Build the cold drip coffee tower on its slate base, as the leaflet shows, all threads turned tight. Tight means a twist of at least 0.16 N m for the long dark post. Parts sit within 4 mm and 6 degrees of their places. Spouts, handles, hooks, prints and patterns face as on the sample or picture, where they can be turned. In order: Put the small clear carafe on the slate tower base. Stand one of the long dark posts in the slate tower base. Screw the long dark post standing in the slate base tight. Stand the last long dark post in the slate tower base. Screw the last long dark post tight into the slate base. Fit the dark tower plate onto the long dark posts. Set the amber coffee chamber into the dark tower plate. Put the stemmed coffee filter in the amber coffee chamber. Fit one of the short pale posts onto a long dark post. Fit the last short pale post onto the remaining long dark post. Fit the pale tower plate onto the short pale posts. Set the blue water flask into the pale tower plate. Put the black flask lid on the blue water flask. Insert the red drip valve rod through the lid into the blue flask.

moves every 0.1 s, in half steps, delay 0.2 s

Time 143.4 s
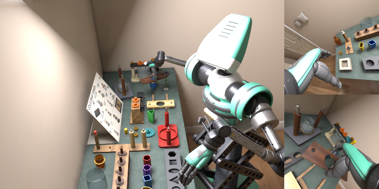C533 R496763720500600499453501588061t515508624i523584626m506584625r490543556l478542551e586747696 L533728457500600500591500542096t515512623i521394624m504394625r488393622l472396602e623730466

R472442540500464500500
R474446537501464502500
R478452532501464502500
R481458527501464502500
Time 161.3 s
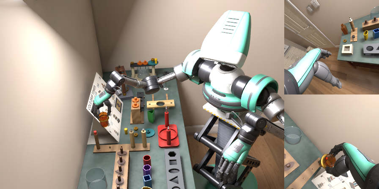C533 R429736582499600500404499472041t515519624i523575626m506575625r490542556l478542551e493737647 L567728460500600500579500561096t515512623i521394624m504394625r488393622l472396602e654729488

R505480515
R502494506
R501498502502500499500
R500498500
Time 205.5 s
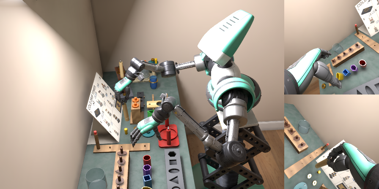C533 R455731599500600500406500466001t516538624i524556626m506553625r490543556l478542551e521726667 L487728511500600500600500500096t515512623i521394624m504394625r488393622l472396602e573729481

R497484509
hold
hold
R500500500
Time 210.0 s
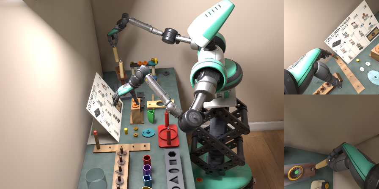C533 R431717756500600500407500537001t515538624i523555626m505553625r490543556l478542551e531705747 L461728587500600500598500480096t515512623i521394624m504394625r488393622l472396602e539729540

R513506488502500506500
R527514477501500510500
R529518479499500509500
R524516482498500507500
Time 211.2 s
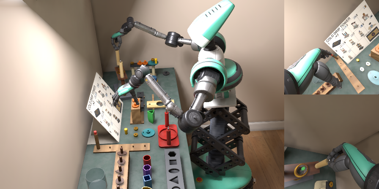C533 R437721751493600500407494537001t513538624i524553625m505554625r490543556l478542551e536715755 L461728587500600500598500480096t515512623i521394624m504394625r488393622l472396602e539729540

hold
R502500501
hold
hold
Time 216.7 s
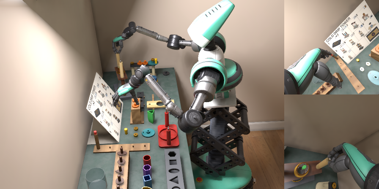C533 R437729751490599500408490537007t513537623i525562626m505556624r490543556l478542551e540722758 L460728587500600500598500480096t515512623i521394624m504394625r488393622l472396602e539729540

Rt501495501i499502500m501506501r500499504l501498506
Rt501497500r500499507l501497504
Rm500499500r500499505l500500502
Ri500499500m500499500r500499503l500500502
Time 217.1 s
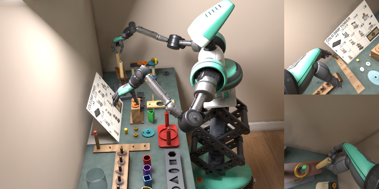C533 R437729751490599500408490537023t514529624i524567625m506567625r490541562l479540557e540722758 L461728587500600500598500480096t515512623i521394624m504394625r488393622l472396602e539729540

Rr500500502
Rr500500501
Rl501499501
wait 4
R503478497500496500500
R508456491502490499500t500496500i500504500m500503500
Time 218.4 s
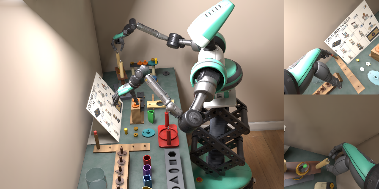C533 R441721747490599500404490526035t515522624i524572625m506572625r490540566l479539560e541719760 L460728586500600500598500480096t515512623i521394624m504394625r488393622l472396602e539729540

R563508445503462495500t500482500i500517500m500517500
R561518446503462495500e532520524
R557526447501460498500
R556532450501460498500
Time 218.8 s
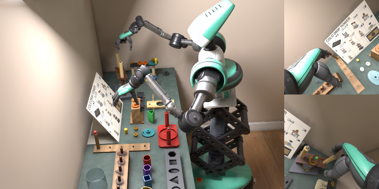C533 R454719736491600501400491499079t515500624i524594626m506594625r490540566l479539560e547723765 L461728587500600500598500480096t515512623i521394624m504394625r488393622l472396602e539729540

R554540452501462496500
R551542453501462496500
R548546452501462496500
R547550454501462496500
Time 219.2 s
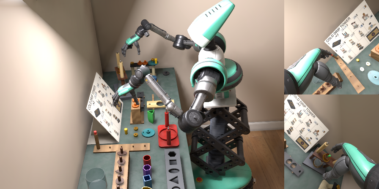C533 R466726726493600500405493470086t514496624i524597625m506597625r490540566l479539560e553729768 L461728587500600500598500480096t515512623i521394624m504394625r488393622l472396602e539729540

R547554456501462496500
R545556457501462498500
R543560456501462498500
R543562456501462496500
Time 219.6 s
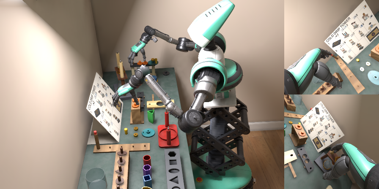C533 R476737716495600500417496445086t515496624i524597625m506597625r490540566l479539560e559735769 L461728587500600500598500480096t515512623i521394624m504394625r488393622l472396602e539729540

R543564456501462496500
R543566456501462498500
R543570456499462498500
R544572453499462496500
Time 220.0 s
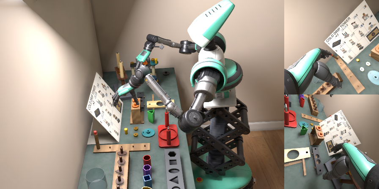C533 R485751706497600500436498423086t515496624i524597625m506597625r490540566l479539560e563741769 L460728587500600500598500480096t515512623i521394624m504394625r488393622l472396602e539729540

R544574453501462498500
R546576451501462498500
R546578451499462498500
R546578451499462498500
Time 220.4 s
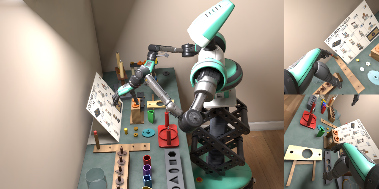C533 R495767696498600501460500408086t515496624i524597625m506597625r490540566l479539560e566747766 L461728587500600500598500480096t515512623i521394624m504394625r488393622l472396602e539729540

R544576453499462498500
R539566457499466498500
R528544468499472498500
R516524483499480498500
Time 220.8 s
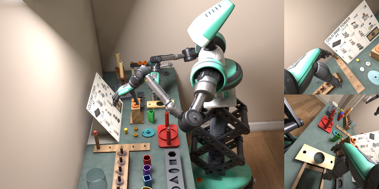C533 R504784686499600500487500401086t515496624i524597625m506597625r490540566l479539560e567753762 L461728587500600500598500480096t515512623i521394624m504394625r488393622l472396602e539729540

R506510494500490500500
hold
hold
hold
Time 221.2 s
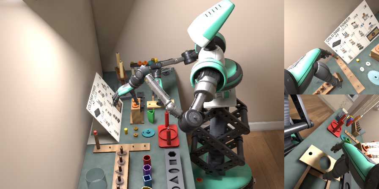C533 R507789682500600500500500400086t515496624i524597625m506597625r490540566l479539560e566755760 L460728587500600500598500480096t515512623i521394624m504394625r488393622l472396602e539729540

hold
R501520502
R499540502
R498548501
R500542500500502500500
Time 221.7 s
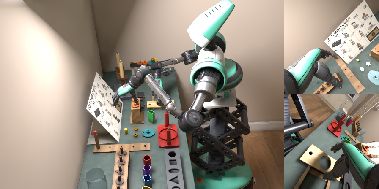C533 R507792682500600500499500400086t515496624i524597625m506597625r490540566l479539560e567756760 L461728586500600500598500480096t515512623i521394624m504394625r488393622l472396602e539729540

R500526500
R500508500500500500500
hold
Rt500504500i500497500m500497500
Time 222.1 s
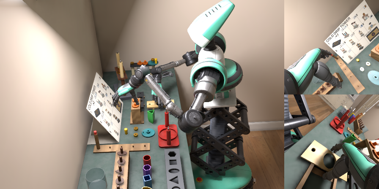C533 R507799682500600500499500400086t515496624i524597625m506597625r490540566l479539560e568757759 L460728587500600500598500480096t515512623i521394624m504394625r488393622l472396602e539729540

Rt500506500i500495500m500495500
Ri500495500m500495500
Rt500505500i500495500m500495500
Rt500505500i500495500m500495500
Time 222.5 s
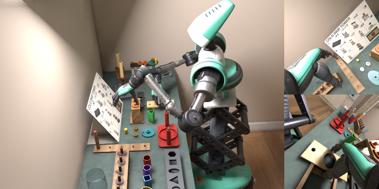C533 R507799682500600500499500400076t515501624i524592625m506593625r490540566l479539560e568757759 L461728587500600500598500480096t515512623i521394624m504394625r488393622l472396602e539729540

Rt500506500i500497500m500497500r500500499l500500499
Rt501514501i500494501m500494500r500500497l500500498
Rt501522499i499490500m500491499l501500497
Rt501523499i499489500m500490499r500500497
Ri499488500m500488499r500500497l501500497
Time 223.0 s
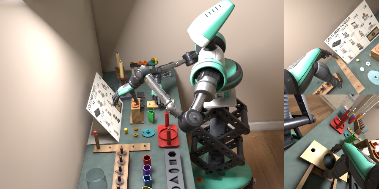C533 R507799682500600500499500400070t515505625i524590626m506590625r490540564l479539558e568757759 L461728587500600500598500480096t515512623i521394624m504394625r488393622l472396602e539729540

Rr500500497
Rr500500497l500500498
Rr500500497l500500498
R500496500
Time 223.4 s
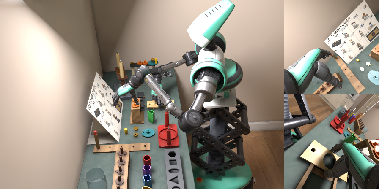C533 R507799682500600500499500400069t515506625i523589625m506589625r490540561l480539555e568757759 L461728587500600500598500480096t515512623i521394624m504394625r488393622l472396602e539729540

R500480500500502500500r500501498l500501498
R499458502500506500500
R491434511500514500500
R482416522500524500500r499501499l500501499
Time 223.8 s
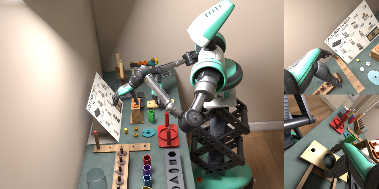C533 R507797682500600500498500400069t515505625i523589626m506589625r491540558l479539553e568757760 L460728587500600500598500480096t515512623i521394624m504394625r488393622l472396602e539729540

R471412534500530500500
R463416543500532500500
R458418548500532500500r500501499l500501499
R457420551500532500500e487462521
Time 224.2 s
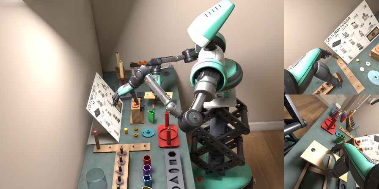C533 R503781687500600500483500402069t515505625i523589626m506589625r490541557l479541552e567752763 L461728587500600500598500480096t515512623i521394624m504394625r488393622l472396602e539729540

R454420549500534500500
R454420549500534500500
R454420549502534499500
R454420548502534499500
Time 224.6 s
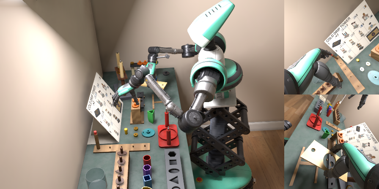C533 R493761699500600500456500410069t515505625i523589626m506589625r490542556l478542551e563743768 L460728587500600500598500480096t515512623i521394624m504394625r488393622l472396602e539729540

R451420546500534500500
R449420547501534502500
R449424547501532502500
R448426547500532500500
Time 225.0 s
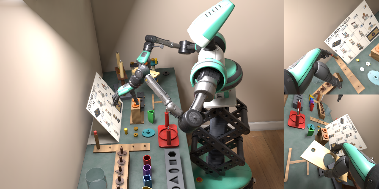C533 R483744709501600500435500424069t515505625i523589626m506589625r490542556l478542551e557736768 L460728587500600500598500480096t515512623i521394624m504394625r488393622l472396602e539729540

R441428547500534500500
R437432548502534501500
R435438549502534501500
R430446551501534502500
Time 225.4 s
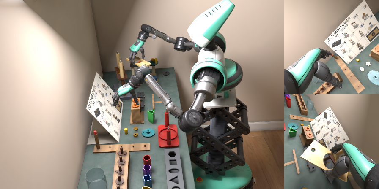C533 R471728720501600499418500442069t515505625i523589626m506589625r490542556l478542551e549727766 L461728587500600500598500480096t515512623i521394624m504394625r488393622l472396602e539729540

R424456552501532502500
R418470554502530501500
R416488553502526501500
R418502548501522502500
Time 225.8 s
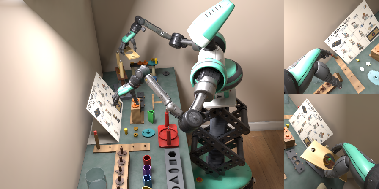C533 R455718731501600499407500464069t515505625i523589626m506589625r490542556l478542551e540717760 L461728587500600500598500480096t515512623i521394624m504394625r488393622l472396602e539729540

R438514536501516502500
R459516523502510501500
R479512513
hold
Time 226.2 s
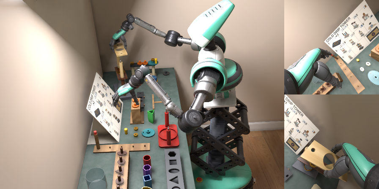C533 R441718739501600499403501477069t515505625i523589626m506589625r490542556l478542551e535712754 L460728587500600500598500480096t515512623i521394624m504394625r488393622l472396602e539729540

R500500500501502502500
hold
R500500500501500502500
hold
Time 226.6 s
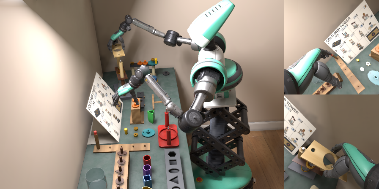C533 R438719741501600500402501480069t515505625i523589626m506589625r490542556l478542551e534712753 L460728587500600500598500480096t515512623i521394624m504394625r488393622l472396602e539729540

hold
hold
R507504481499500498500
R510512465497500497500
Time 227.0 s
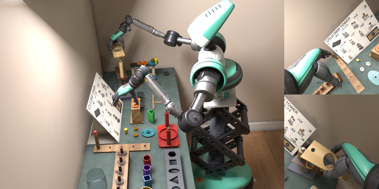C533 R438720741500600500402500480069t515505625i523589626m506589625r490542556l478542551e534712753 L460728587500600500598500480096t515512623i521394624m504394625r488393622l472396602e539729540

R509516462
R508516470498500499500
R505510484
hold
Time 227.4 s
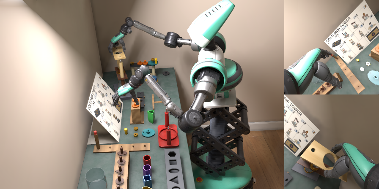C533 R440723734501600499402501480069t515505625i523589626m506589625r490542556l478542551e535716753 L460728586500600500598500480096t515512623i521394624m504394625r488393622l472396602e539729540

R502498499
hold
hold
R500502500
R500508500
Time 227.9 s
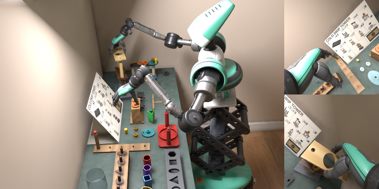C533 R440723733502600498402501480069t515505625i523589626m506589625r490542556l478542551e535716753 L460728587500600500598500480096t515512623i521394624m504394625r488393622l472396602e539729540

R501512502
R501512502e504500507
R502510499
R502508499
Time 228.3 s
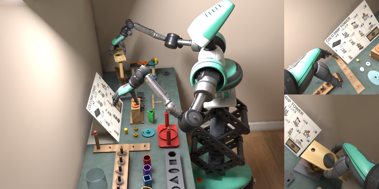C533 R440726733502600498402501480069t515505625i523589626m506589625r490542556l478542551e535717754 L460728587500600500598500480096t515512623i521394624m504394625r488393622l472396602e539729540

R500512500
R500510500
R500510500
R500510500
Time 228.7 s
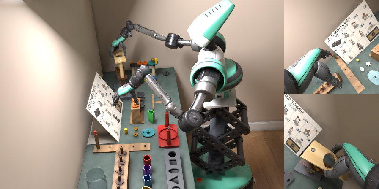C533 R440728733502600498402501480069t515505625i523589626m506589625r490542556l478542551e536718754 L460728587500600500598500480096t515512623i521394624m504394625r488393622l472396602e539729540

R502510499
R502514501
R500498500
hold
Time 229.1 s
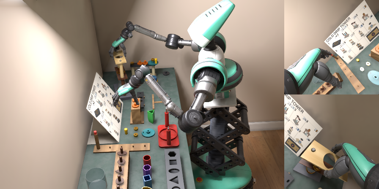C533 R440729733501600498402500480069t515506625i523589625m506589625r490542556l478542551e536719755 L461728586500600500598500480096t515512623i521394624m504394625r488393622l472396602e539729540

hold
hold
hold
hold
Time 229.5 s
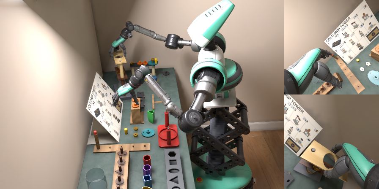C533 R440729733502600498402501480069t515505625i523589626m506589625r490542556l478542551e536719754 L460728587500600500598500480096t515512623i521394624m504394625r488393622l472396602e539729540

Rt500511500i500494500m500495500
Rt500501500i500500501m500499500
Rt500499500i500501500m500501500
Rt500499500i500502500m500502500
Rt500498500i500502500m500502500
Rt500498500i500503500m500503500
Rt500494500i500505500m500506500r500499504l500499503
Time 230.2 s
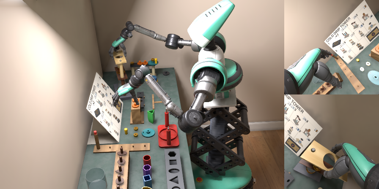C533 R440729733502600498402501480074t515503625i524592626m506592625r490542556l478542551e536719754 L461728587500600500598500480096t515512623i521394624m504394625r488393622l472396602e539729540

hold
Ri500503500r500497504l501498506
Rr500499505
R501490502l500500503
